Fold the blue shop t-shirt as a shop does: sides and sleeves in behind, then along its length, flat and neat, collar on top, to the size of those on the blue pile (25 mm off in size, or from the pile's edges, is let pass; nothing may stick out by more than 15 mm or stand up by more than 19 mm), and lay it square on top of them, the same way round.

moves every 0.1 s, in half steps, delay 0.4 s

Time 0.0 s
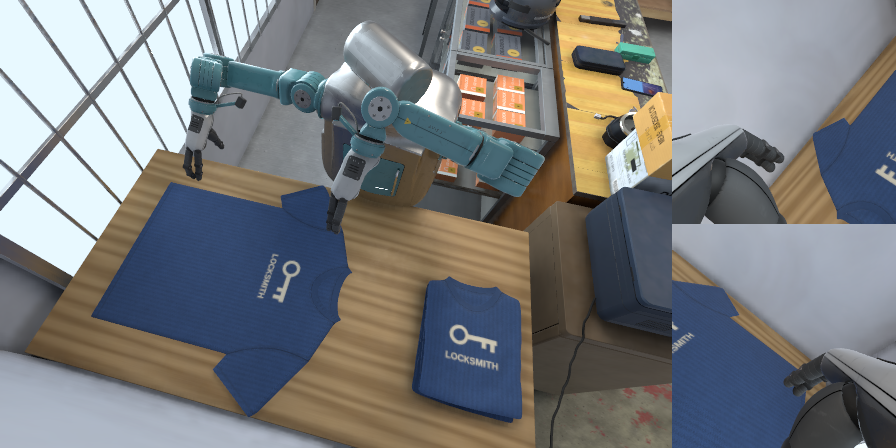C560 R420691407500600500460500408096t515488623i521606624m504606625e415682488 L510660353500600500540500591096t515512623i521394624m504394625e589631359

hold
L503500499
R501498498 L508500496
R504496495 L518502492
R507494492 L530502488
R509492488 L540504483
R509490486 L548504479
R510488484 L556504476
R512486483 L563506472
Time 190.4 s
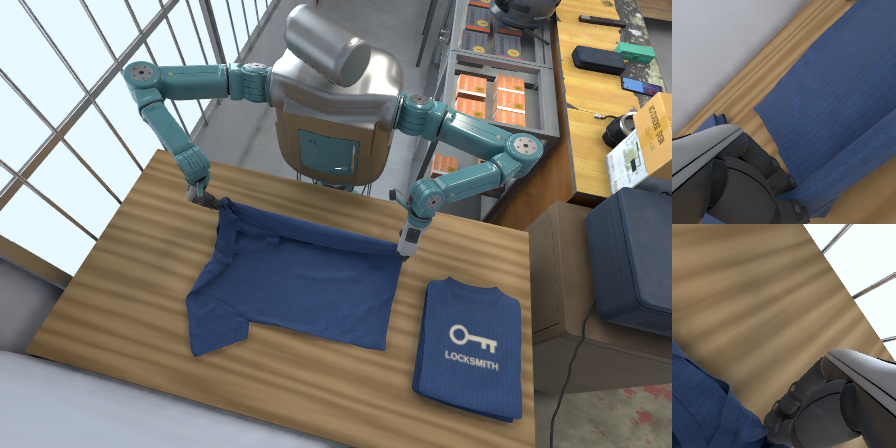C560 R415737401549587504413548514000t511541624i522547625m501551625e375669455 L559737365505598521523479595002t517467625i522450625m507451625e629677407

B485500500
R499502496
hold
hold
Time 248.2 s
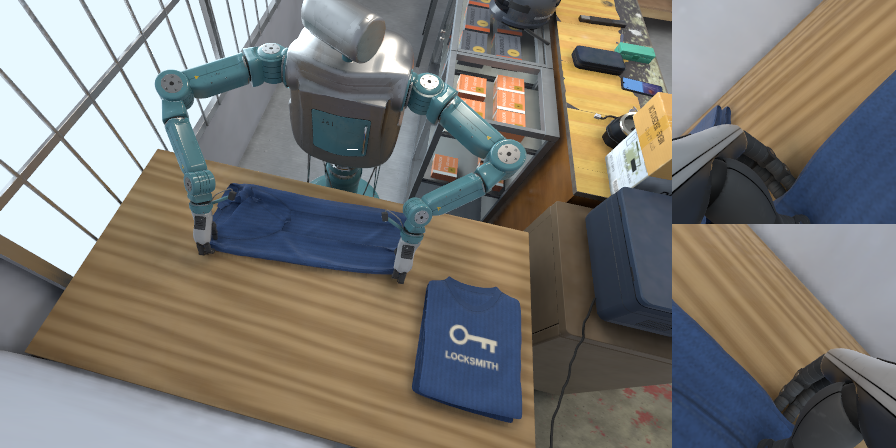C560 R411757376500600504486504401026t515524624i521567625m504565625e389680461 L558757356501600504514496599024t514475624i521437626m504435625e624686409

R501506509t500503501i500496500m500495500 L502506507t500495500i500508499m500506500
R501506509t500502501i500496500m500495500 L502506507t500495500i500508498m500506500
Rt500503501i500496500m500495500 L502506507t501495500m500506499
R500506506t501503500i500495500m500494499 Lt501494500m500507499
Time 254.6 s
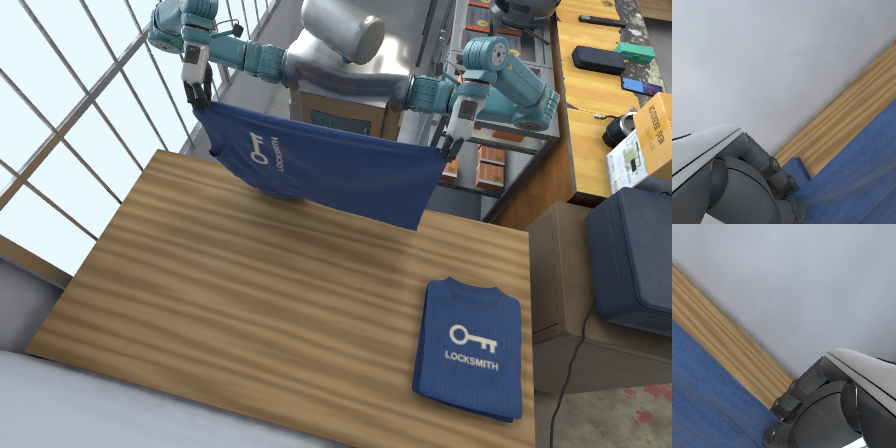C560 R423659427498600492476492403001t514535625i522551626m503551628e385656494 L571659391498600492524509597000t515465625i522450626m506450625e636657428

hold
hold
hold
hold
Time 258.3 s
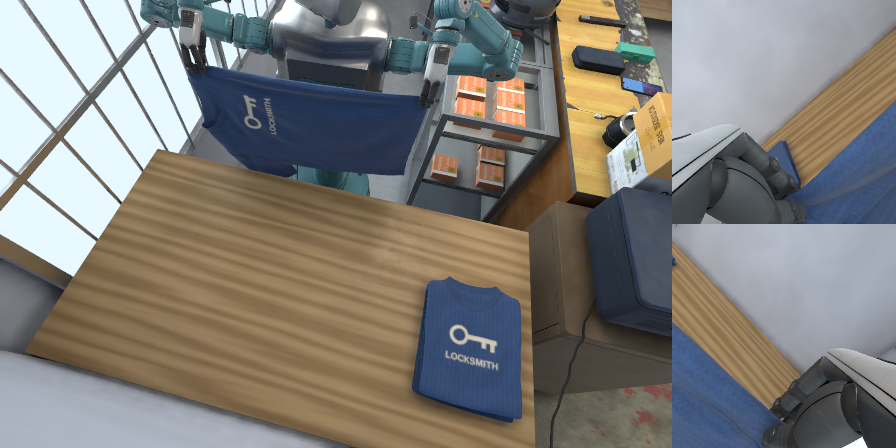C560 R414659461499600491483491402001t514535625i522551626m503551628e371656525 L564659435499600492517509598000t515465625i522450626m506450625e626657478

hold
hold
hold
hold
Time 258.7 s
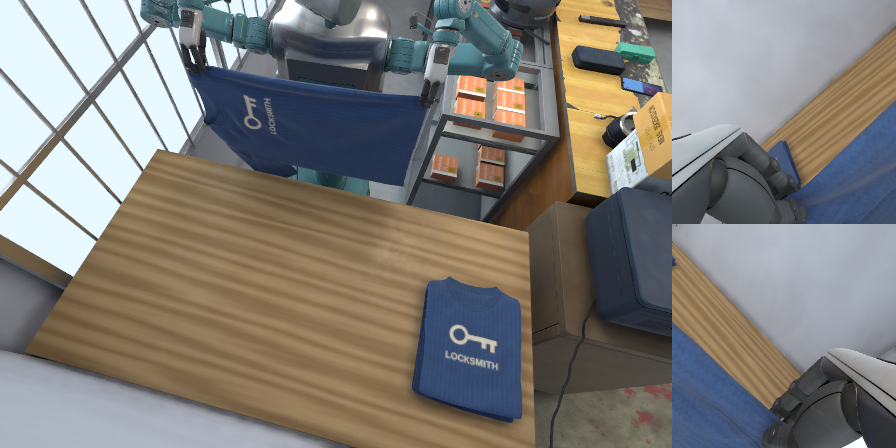C560 R414659461499600491483491402001t514535625i522551626m503551628e371656525 L564659435499600492517509598000t515465625i522450626m506450625e626657478

hold
hold
hold
hold
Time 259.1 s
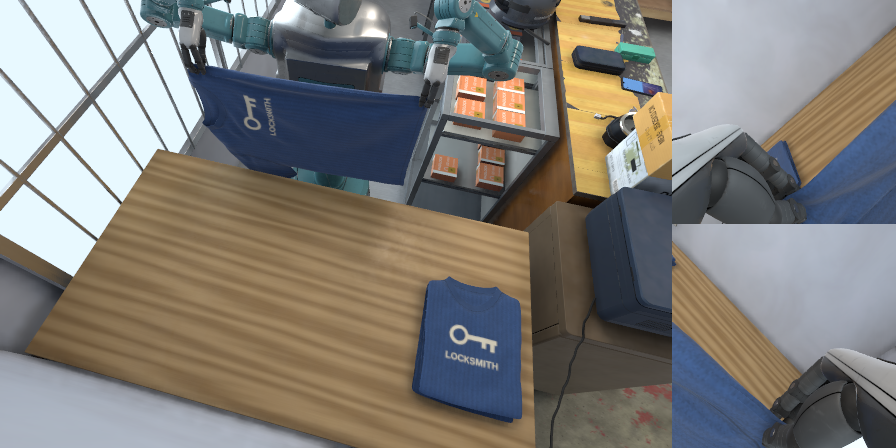C560 R414659461499600491483491402001t514535625i522551626m503551628e371656525 L564659435499600492517509598000t515465625i522450626m506450625e626657478

hold
hold
hold
hold
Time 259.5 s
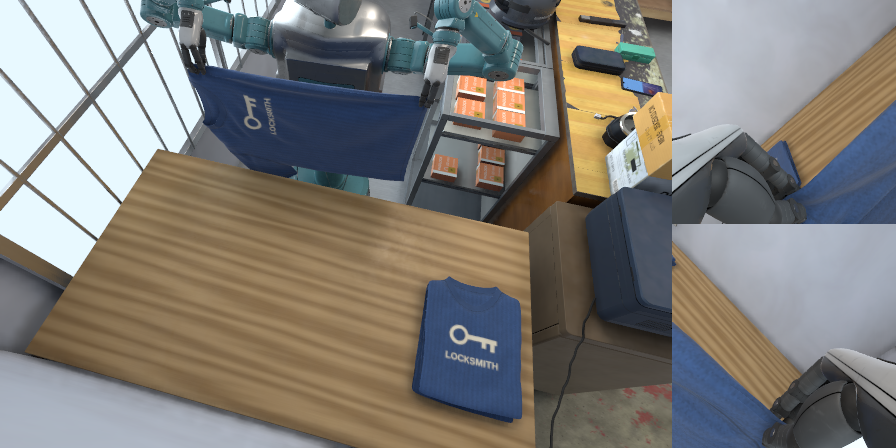C560 R414659461499600491483491402001t514535625i522551626m503551628e371656525 L564659435499600492517509598000t515465625i522450626m506450625e626657478

hold
hold
hold
hold
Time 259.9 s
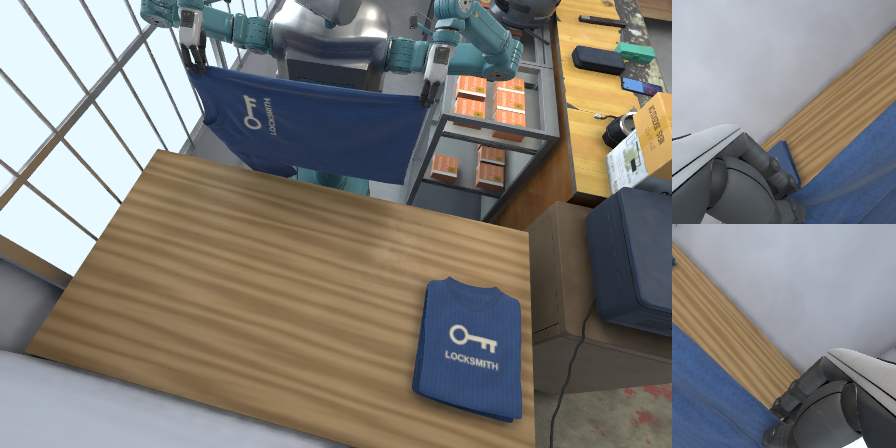C560 R414659461499600491483491402001t514535625i522551626m503551628e371656525 L564659435499600492517509598000t515465625i522450626m506450625e626657478

hold
hold
hold
hold
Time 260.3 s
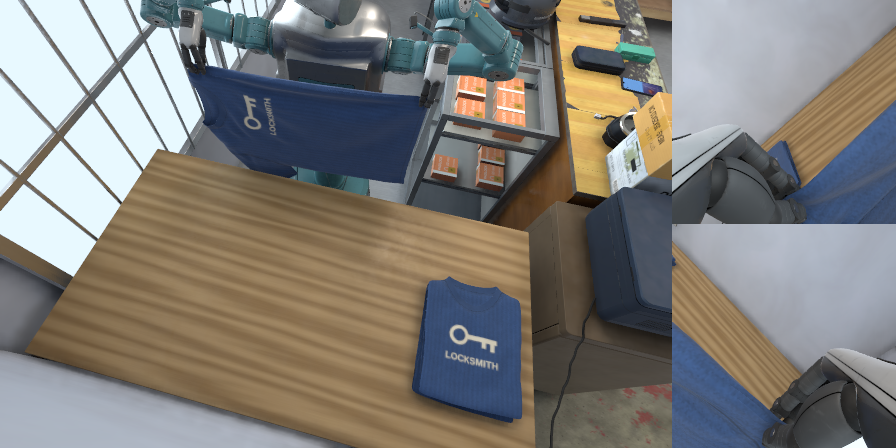C560 R414659461499600491483491402001t514535625i522551626m503551628e371656525 L564659435499600492517509598000t515465625i522450626m506450625e626657478

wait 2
R500504500 L500504500
R500510500 L500508500
R498518499 L500516500
R498524499 L498524499
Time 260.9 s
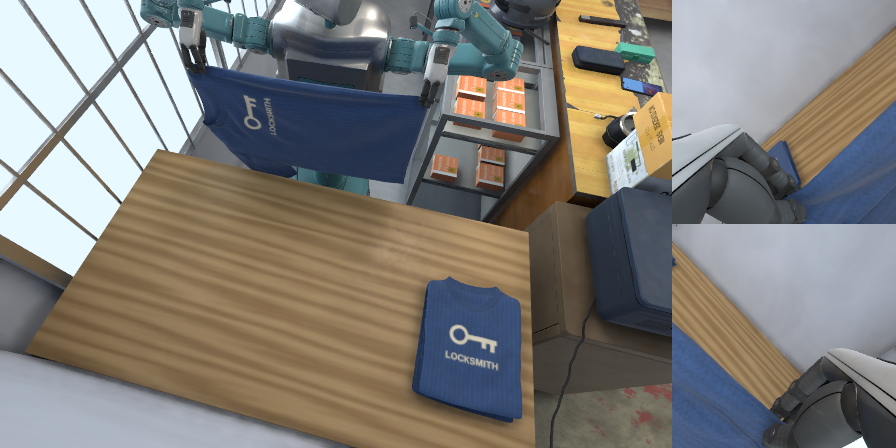C560 R414659461499600491483491402001t514535625i522551626m503551628e371656525 L564659435499600492517509598000t515465625i522450626m506450625e626657478

R496534499502500501500 L498534499
R497542497 L499542497502500501500
R498548495 L497548497
R496554492501500498500 L496554494
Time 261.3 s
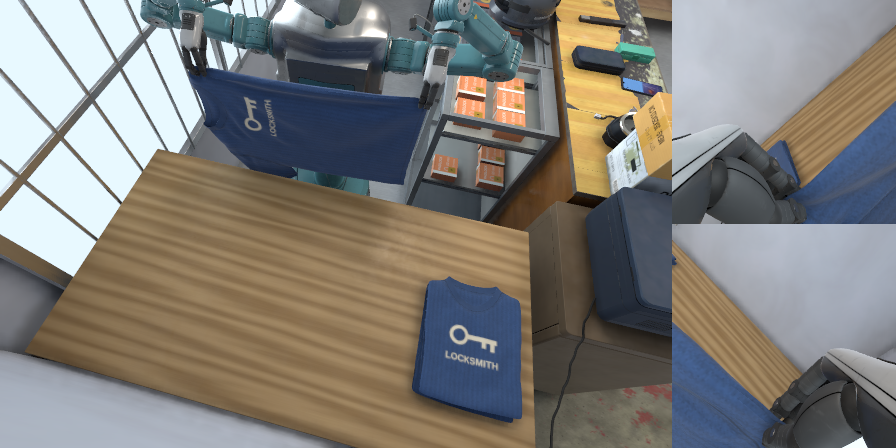C560 R414661461499600491483491402001t514535625i522551626m503551628e371657525 L564661435498600492517509598000t515465625i522450626m506450625e626658478

R493558489 L496558492
R493562485502498501500 L496562488503500499500
R490564479502498501500 L492566482
R487568472 L489568477500498500500
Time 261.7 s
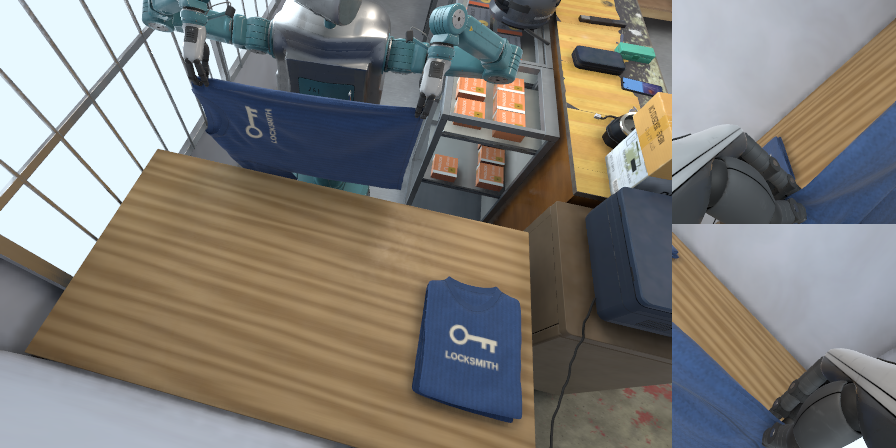C560 R414670460498600492483492402001t514535625i522551626m503551628e369662527 L564670435498600492517508598000t515465625i522450626m506450625e628663480

R484568462 L486568469500498500500
R482568455500498500500 L484566462
R481566448 L482566455500498500500
R478564443500498500500 L482564451500498500500e487504476
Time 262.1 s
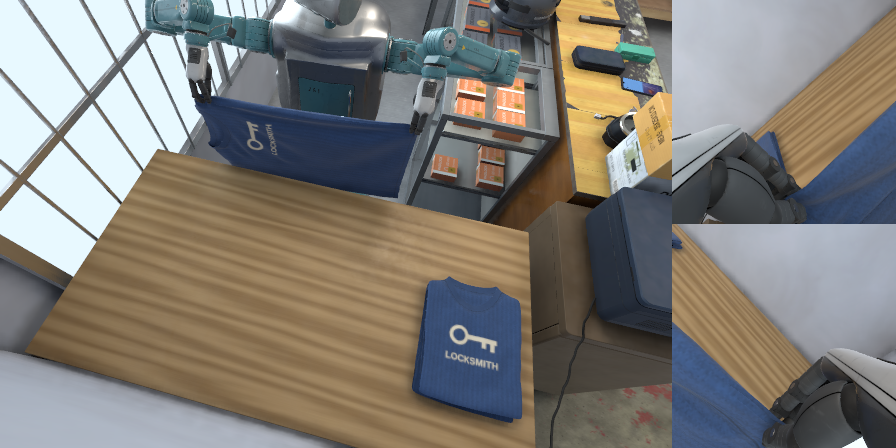C560 R412683457499600493484493402001t514535625i522551626m503551628e368668530 L563684432499600494516506598000t515465625i522450626m506450625e630668481

R476562436500498500500 L479562446500498500500
R474560431500498500500 L476560442500498500500
R474558426500498500500e502496458 L476560438502498501500
R474556426500498500500e506492453 L476556436
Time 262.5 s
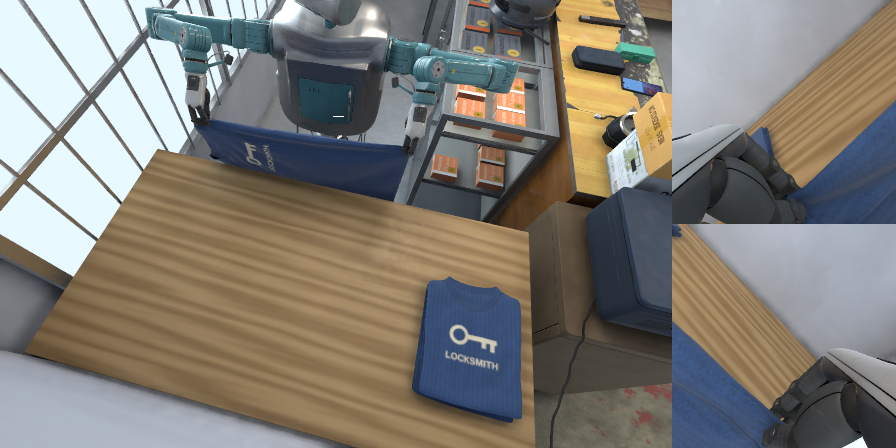C560 R408698448499600494485494401001t514535625i522551626m503551628e367672529 L559698424499600494515506599000t515465625i522450626m506450625e629671478

R474552426500498500500e510494450 L476552436500498500500
R474550426 L476550436
R474546426502498501500 L476546436500498500500
R475542429 L476544438502498501500
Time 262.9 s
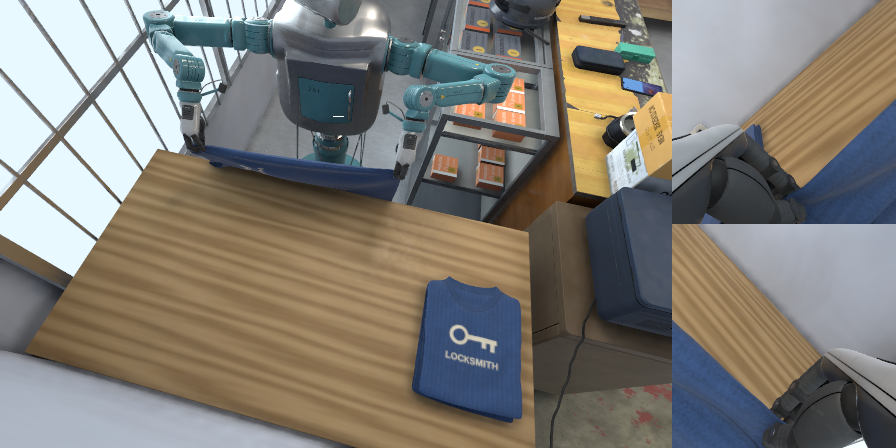C560 R403712433499600495486495401001t514535625i522551626m503551628e368673522 L554711413499600496514505599000t515465625i522450626m506450625e625672470

R476540432500500500500 L478540439e461506460
R477538434500500500500 L479538441500498500500e459504462
R478534439500498500500 L480536444500498500500
R479534441 L481534446502498501500
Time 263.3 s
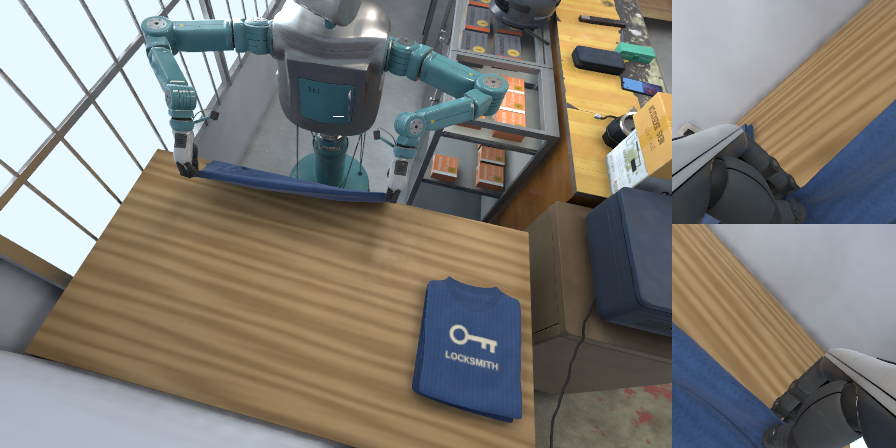C560 R398723418500600497488497401001t514535625i522551626m503551628e370672510 L549723399500600497513504599000t515465625i522450626m506450625e618675460

R481530446500500500500 L484528451
R484526451502500501500 L483526458
R485522458 L486524463500500500500
R486520463500498500500 L489520466
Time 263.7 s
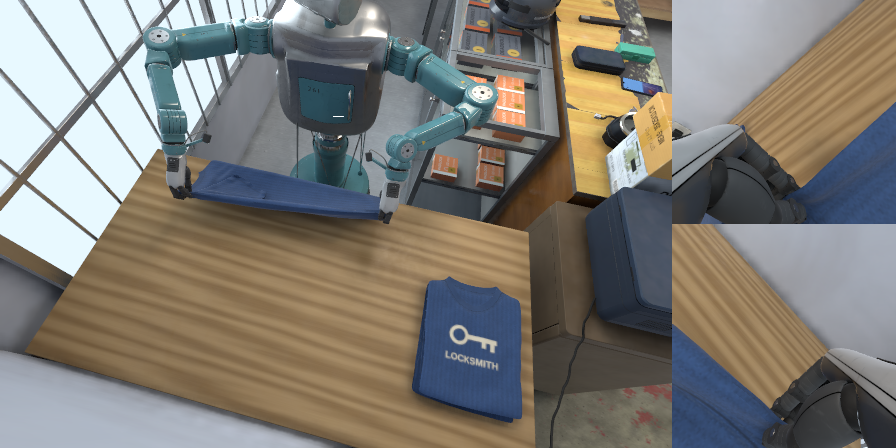C560 R393731404500600498489498401001t514535625i522551626m503551628e375674498 L544731387500600498511502599000t515465625i522450626m506450625e609676452

R488516468 L491516471500498500500
R492514476500500500500 L491514478
R494510483 L495508485500500500500
R495506490 L497504490
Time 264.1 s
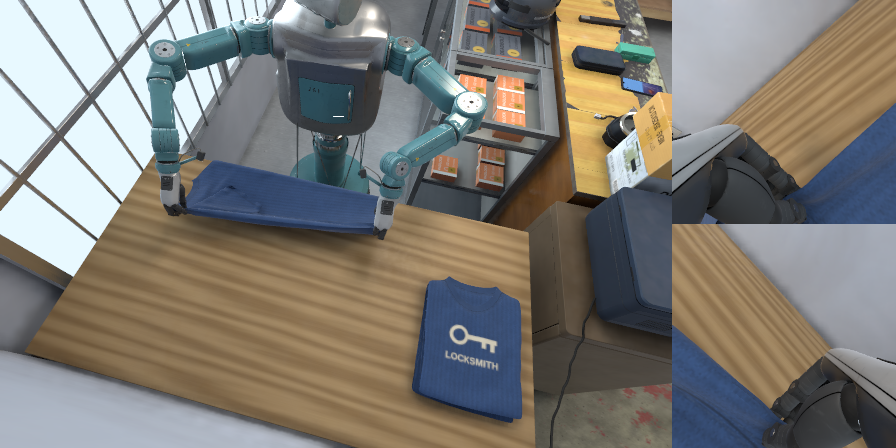C560 R389737394500600500489500401001t514535625i522551626m503551628e380677489 L541737377500600499511501599000t515465625i522450626m506450625e602679446

hold
hold
hold
hold
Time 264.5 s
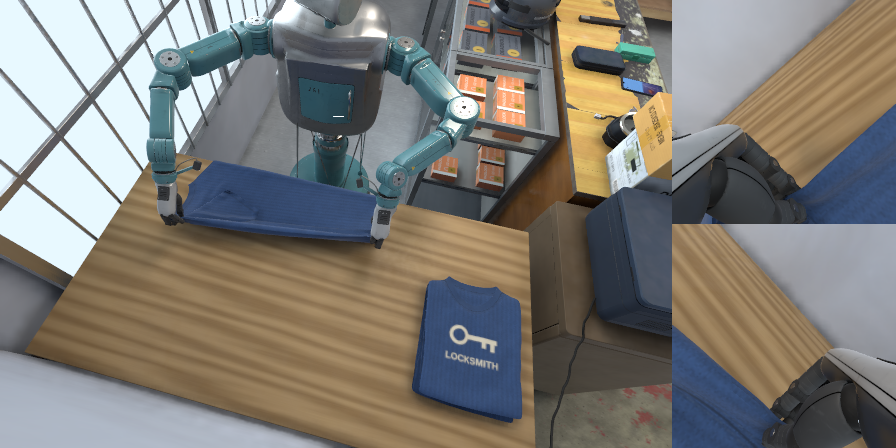C560 R387741388500600500490500401001t514535625i522551626m503551628e384679483 L539740372500600500510500599000t515465625i522450626m506450625e598681444

hold
L502500501
hold
hold
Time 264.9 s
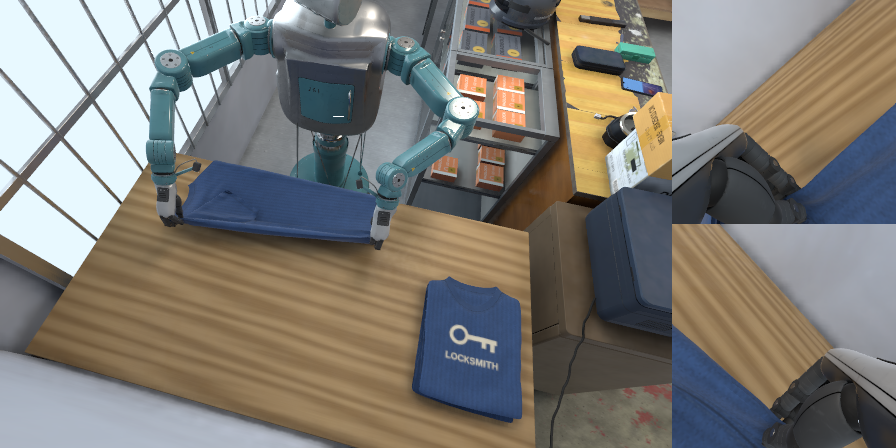C560 R387741388500600500490500401001t514535625i522551626m503551628e384680483 L539740372500600500510500599000t515465625i522450626m506450625e597681444

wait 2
B501500500
B509499500
B522497500
R498504495 B536495500
B548493500
B554492500
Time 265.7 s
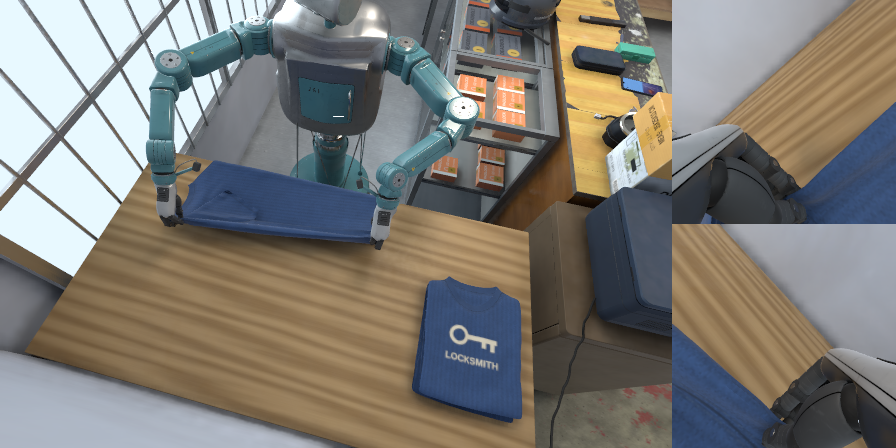C560 R387741387500600500490500401001t514535625i522551626m503551628e384680483 L539740372500600500510500599000t515465625i522450626m506450625e597681443

B555492500
B551493500
B542494500
B529496500
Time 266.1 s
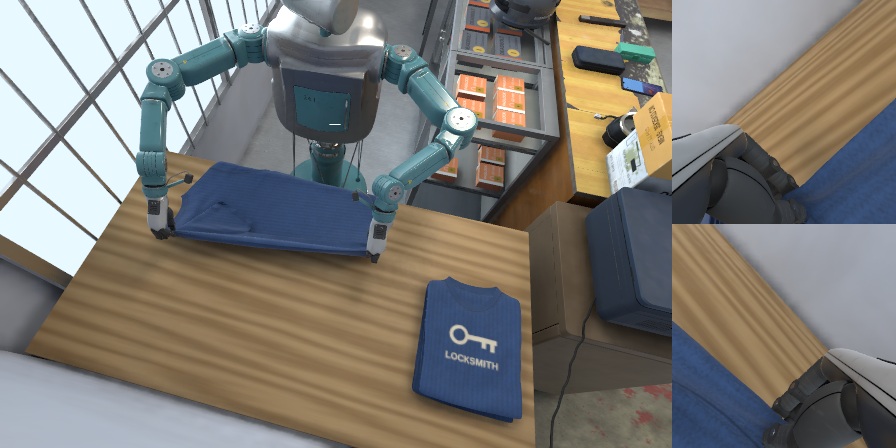C560 R383741374500600499490499401001t514535625i522551626m503551628e380680469 L535740358500600500510500599000t515465625i522450626m506450625e593681430

B513498500
hold
hold
hold
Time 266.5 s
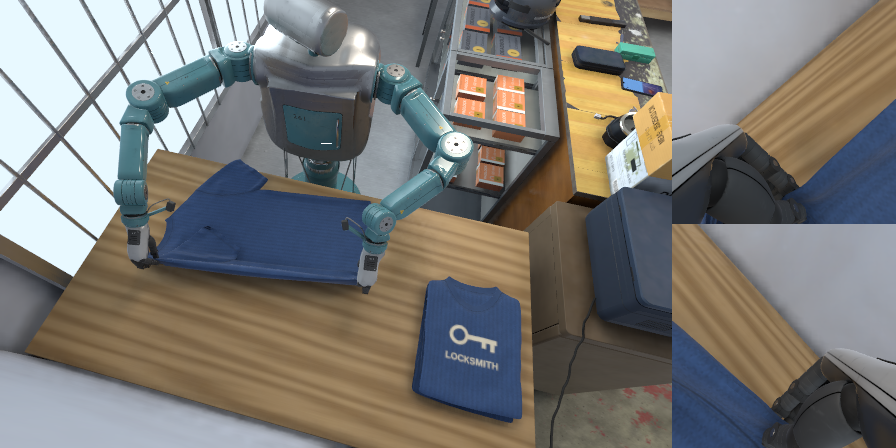C560 R376741352500600500490500401001t514535625i522551626m503551628e373680447 L527741336500600500510500599000t515465625i522450626m506450625e586681408

hold
hold
hold
hold
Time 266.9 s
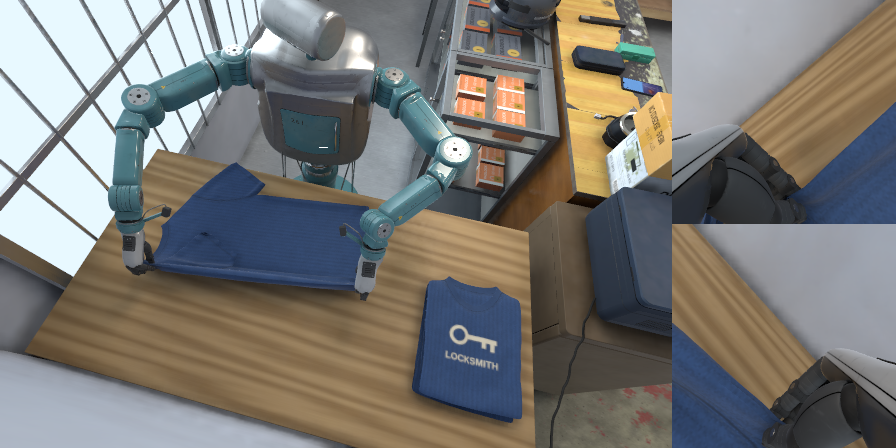C560 R375740349500600499490500401001t514535625i522551626m503551628e372680444 L527740334500600500510500599000t515465625i522450626m506450625e585681405

R501504498 L499504497
R499508496 L499508496
R498514493 L500514494
R499518491 L499518491
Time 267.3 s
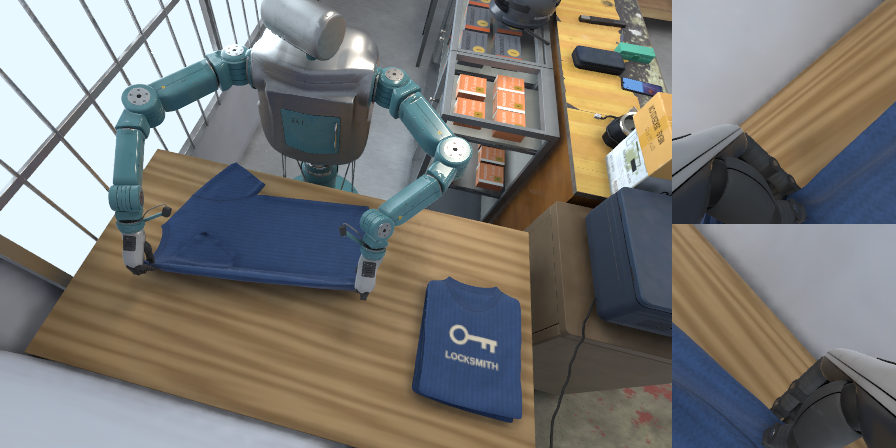C560 R375741349500600500490500401001t514535625i522551626m503551628e372680444 L527740334500600500510500599000t515465625i522450626m506450625e585681405

R500524489 L498524489
R500526487 L500526487
R498530487 L498530487
R499530485 L497530484
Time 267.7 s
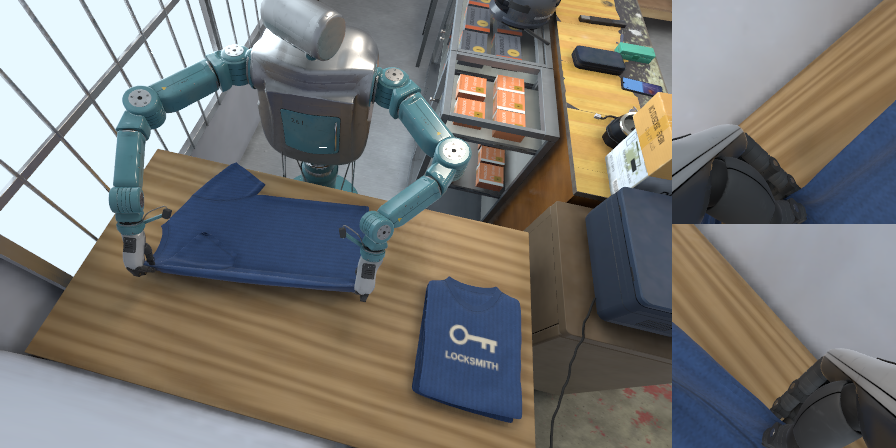C560 R374742348500600500490500401001t514535625i522551626m503551628e372681443 L526742333500600500510500599000t515465625i522450626m506450625e584682405

R498530487 L499530485
R498528487 L498528487
R498524489 L500524489
R500522489 L499522491
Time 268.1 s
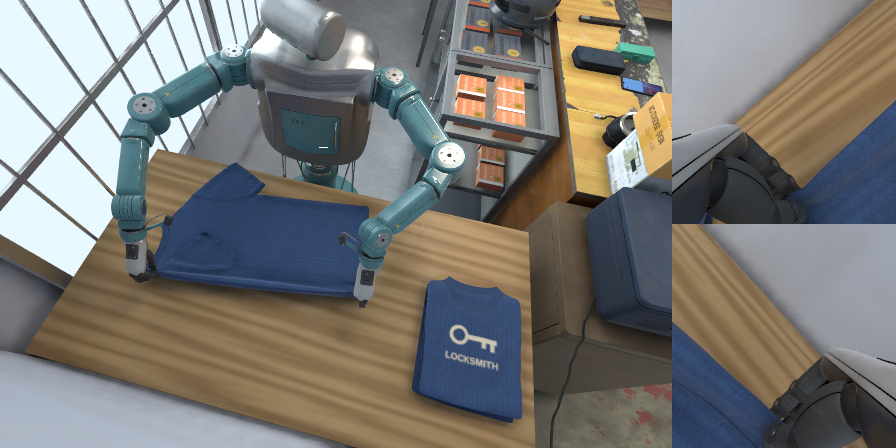C560 R374748345500600500490500401001t514535625i522551626m503551628e375684440 L526748330500600500510500599000t515465625i522450626m506450625e582685404

R499514491 L499516491
R499510496 L499510496
R499506497 L501506498
hold
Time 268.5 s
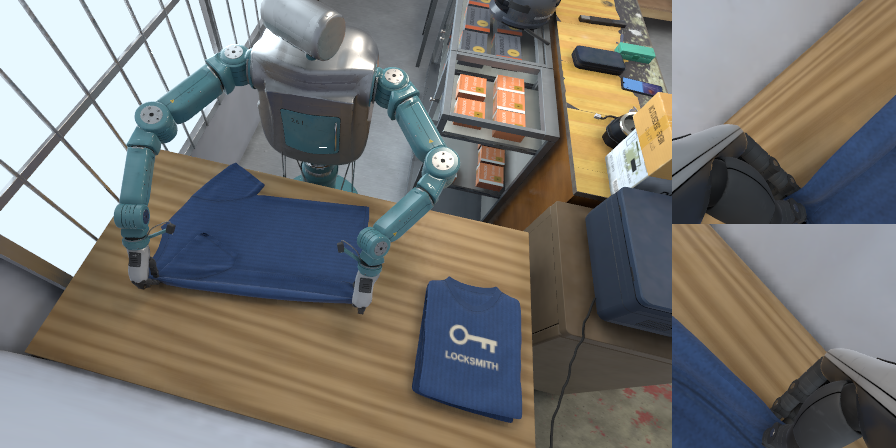C560 R374754343500600500490500401001t514535625i522551626m503551628e379689437 L526754327500600500510500599000t515465625i522450626m506450625e579688403

hold
hold
hold
hold
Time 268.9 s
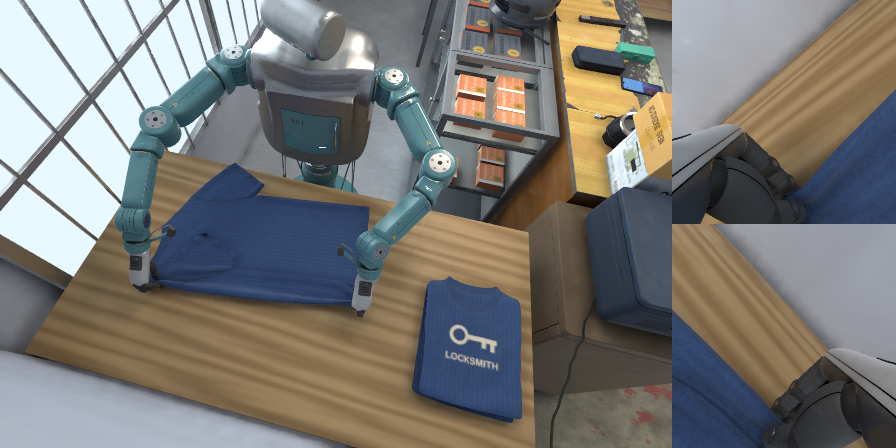C560 R374756342500600500490500401001t514535625i522551626m503551628e381690435 L526756326500600500510500599000t515465625i522450626m506450625e577690402

R499502502
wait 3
R499500496 L499500496
R499500491 L499500491
R498502487 L498502487
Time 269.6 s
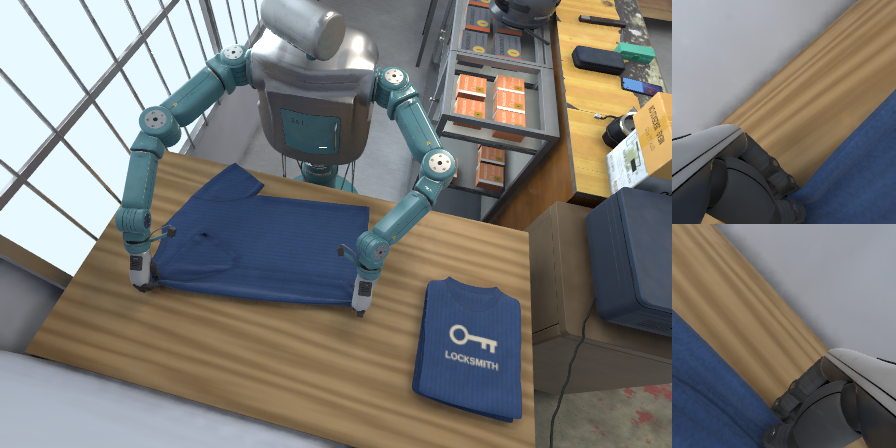C560 R374756342500600500490500401001t514535625i522551626m503551628e381690435 L526756326500600500510500599000t515465625i522450626m506450625e577690402

R497502484 L499502485
R497500484 L499500485
R498502489 L498500487
hold
hold
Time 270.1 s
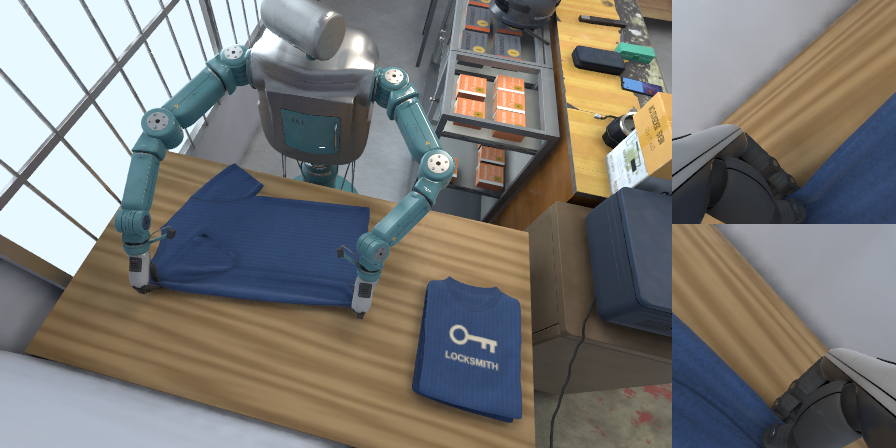C560 R374756340500600500490500401001t514535625i522551626m503551628e383691434 L525756324500600500510500599000t515465625i522450626m506450625e576690402

hold
hold
R499500497t506540480i497474486m503483490 L501500498t505462480i496527485m499513492
R499500496t503524490i498488494m501495495 L499500496t503477490i498511494m499501497
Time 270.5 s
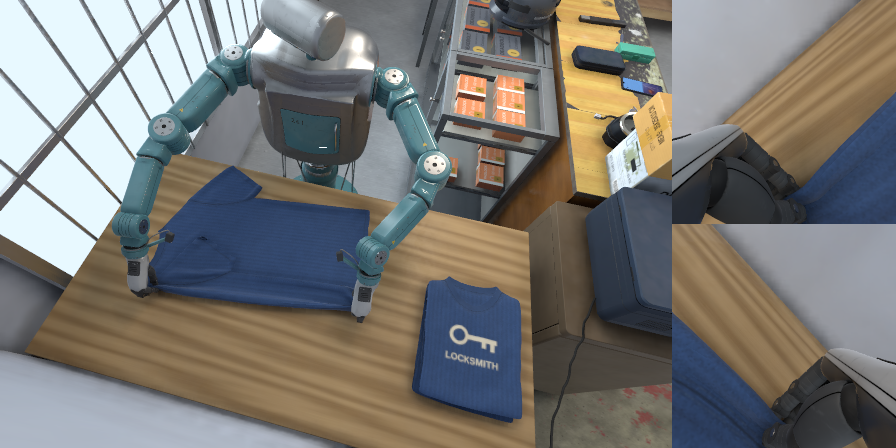C560 R374756338500600500490500401001t514535625i522551626m503551628e388693431 L525756322500600500510500599000t515465625i522450626m506450625e574690401

R499500496t501498498i500511500m501514498 Lt501502498i499489500m498483500
R499500496t501483499i500522500m501521499 L499500496t500517500i499477501m499478500
R499500496t501478500i500521499m502518498 L499500496t500522501i499478500m499481500
R499500496i500518499m501514499 L499500496i500481499m500487500
R501500496t500493501i500507500 L499500496t500507500i500492499
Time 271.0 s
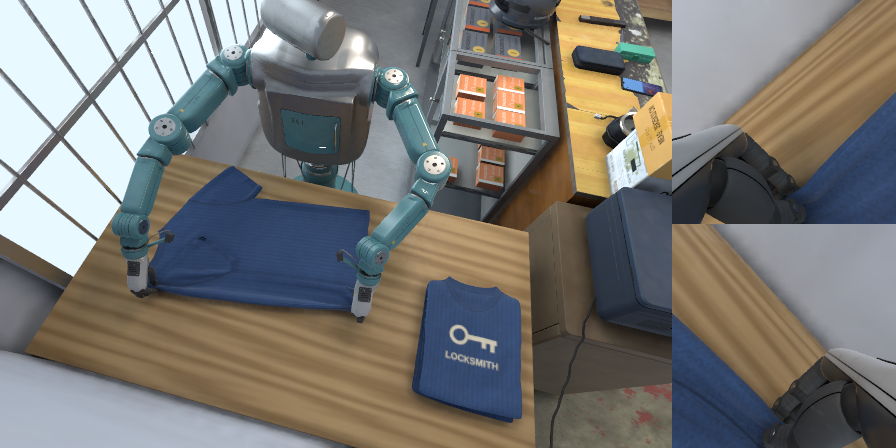C560 R374756337500600500490500401001t514535625i521552626m502552627e389693430 L525756322500600500510500599000t515464624i522450626m505449625e573690401

R501500496t500499500m500503500 Lt500501500i500498500m500497500
R499500496t500501500 L499500496
R499500496 L499500496
R499498496 L499500496
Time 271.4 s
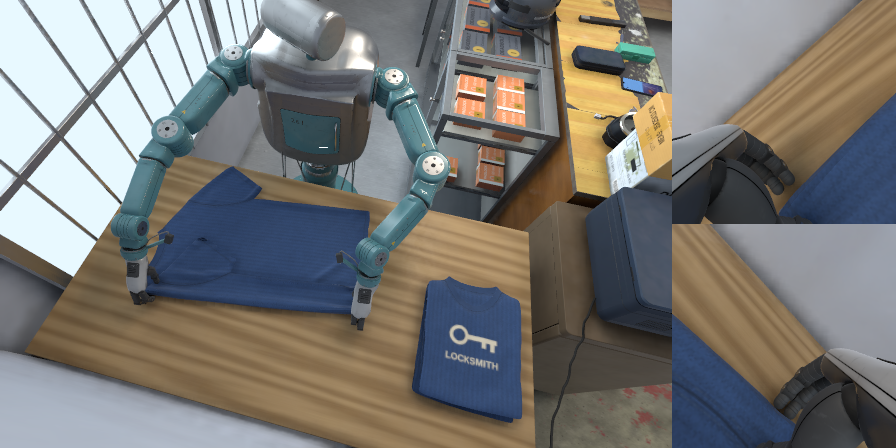C560 R373756336500600500490500401041t515518624i521574625m504573625e391693429 L525756321500600500510500599040t515482624i521426626m504427625e573690401

L499498496
R501500498
L499498497
R501494498 L499494497
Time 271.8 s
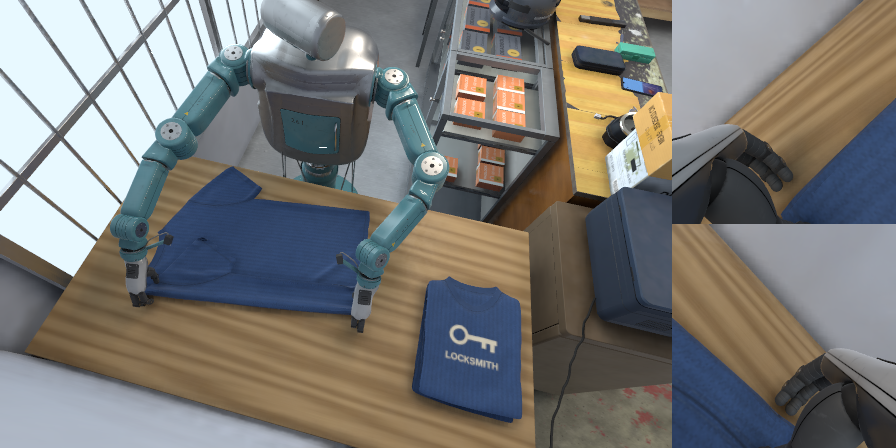C560 R373756336500600500490500401045t515517624i521577626m504576625e394694427 L525756320500600500510500599044t515483624i521424626m504424625e572691400

R499482497 L501486498e499486497
R499468497 L500476500
R499458502 L501466503
R500448506 L501458504
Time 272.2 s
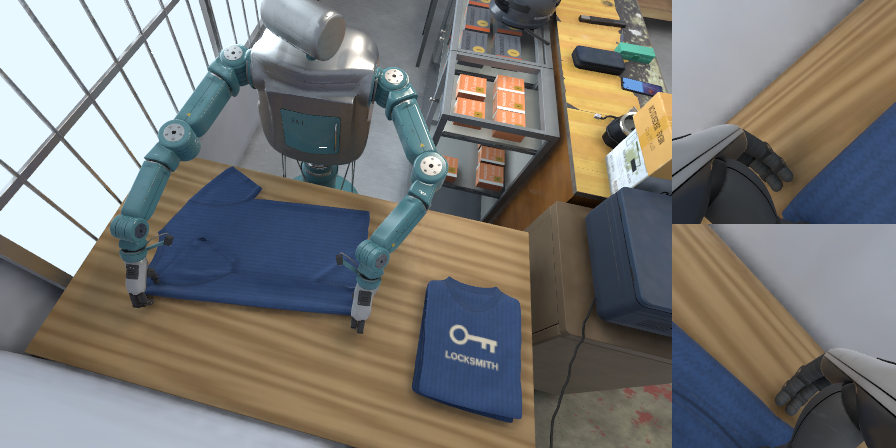C560 R373756335500600500490500401044t515517624i521577626m504576625e396694426 L525756319500600500510500599044t515483624i521424626m504424625e571691400

R498442512 L500450506
R496438522e446452531 L502448513
R495438532 L503448522
R492438544 L503448533
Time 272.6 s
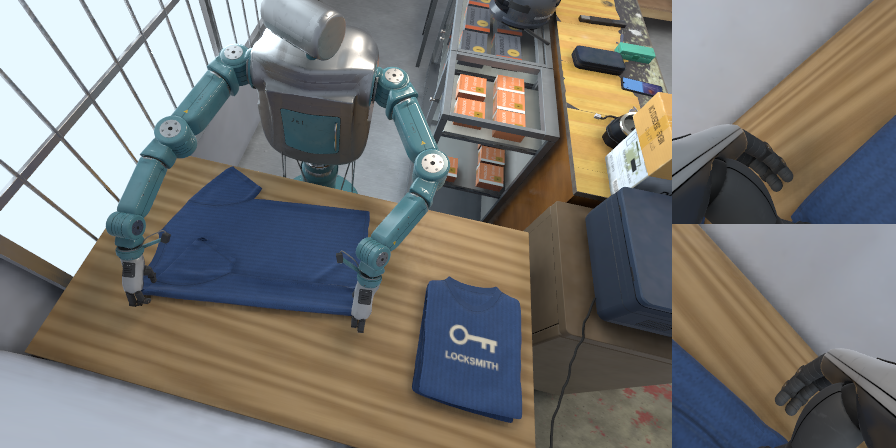C560 R373750335500600500490500401044t515517624i521577626m504576625e392690427 L525751319500600500510500599044t515483624i521424626m504424625e572687400

R490442552 L505450540
R489448560 L506454547e538468518
R487452564 L506460549
R487456564 L506466549
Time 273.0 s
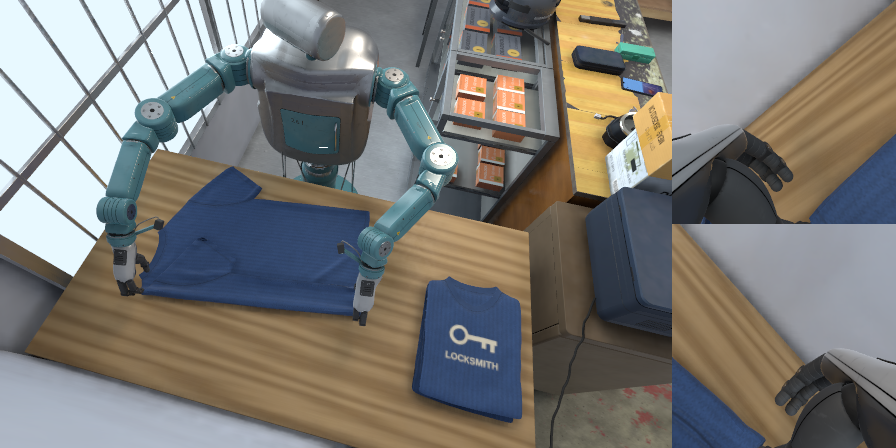C560 R373737339500600499490499401044t515517624i521577626m504576625e381681435 L525740322500600499510501599044t515483624i521424626m504424625e576682401

R488462562 L506470549
R489468553 L506474543
R490474545 L504478536
R493482531 L501484526
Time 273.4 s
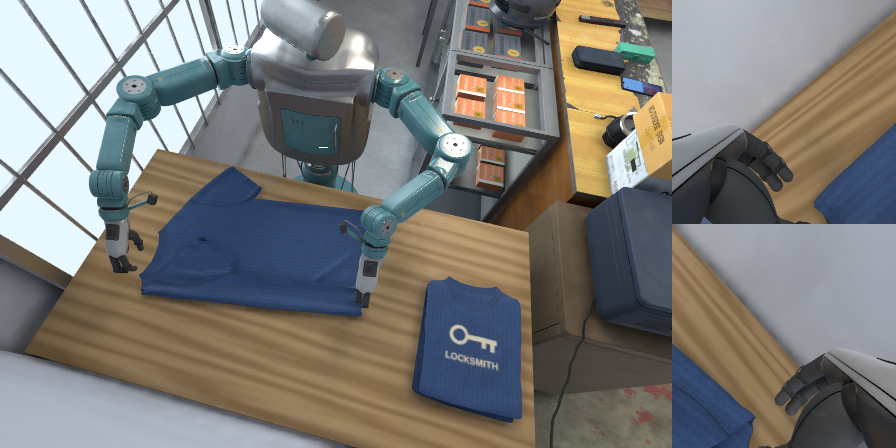C560 R370725351500600499490499401044t515517624i521577626m504576625e369674448 L526730332500600499510501599044t515483624i521424626m504424625e584676405

R495490519 L502490518
R498496510
hold
hold
